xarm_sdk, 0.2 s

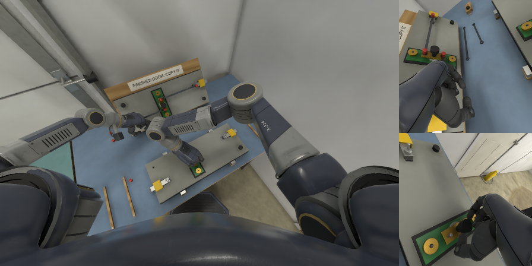R 313 38 77, -1 0 -100, -42 -91 0, 19, tips 17 24 107, 17 70 108, 7 44 74, -10 40 66, -22 39 59. L 441 282 109, 0 0 -100, -71 71 0, 8, tips 17 -31 106, 18 -64 108, 6 -43 74, -10 -40 66, -22 -39 59. Base. Head 0 60. Camera 100 3 691, 50 0 -87, 0 -100 0
right.set_servo_cartesian([312.9, 38.0, 76.8, 179.8, 0.3, -24.8])
right.set_gripper_position(165)
right.move_thumb(17.1, 23.5, 106.6)
right.move_index(16.8, 70.4, 107.6)
right.move_middle(6.5, 43.9, 74.0)
right.move_ring(-9.7, 40.3, 65.6)
right.move_little(-21.5, 39.5, 59.1)
left.set_servo_cartesian([441.1, 281.7, 108.8, 179.8, -0.1, -135.0])
left.set_gripper_position(68)
left.move_thumb(17.1, -30.7, 106.2)
left.move_index(17.8, -63.8, 107.7)
left.move_middle(6.1, -43.0, 73.9)
left.move_ring(-9.8, -40.2, 66.3)
left.move_little(-21.5, -38.8, 59.4)
base.move(0.0, 0.0, 0.0)
head.move(0.0, 60.1)

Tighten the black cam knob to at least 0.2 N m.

right.set_servo_cartesian([313.0, 38.1, 76.1, 179.8, 0.3, -25.1])
right.set_gripper_position(163)
right.move_thumb(17.1, 25.1, 106.6)
right.move_index(16.7, 68.9, 107.6)
right.move_middle(6.6, 43.9, 73.4)
right.move_ring(-9.8, 41.0, 65.0)
right.move_little(-21.1, 39.5, 59.2)
left.set_servo_cartesian([441.4, 281.3, 108.7, 179.9, -0.1, -135.0])
left.set_gripper_position(66)
left.move_thumb(17.1, -30.6, 105.7)
left.move_index(17.7, -63.9, 107.8)
left.move_middle(6.1, -43.1, 73.9)
left.move_ring(-9.8, -40.3, 65.8)
left.move_little(-21.3, -38.8, 59.4)
base.move(0.0, -0.1, 0.0)
head.move(0.1, 60.0)
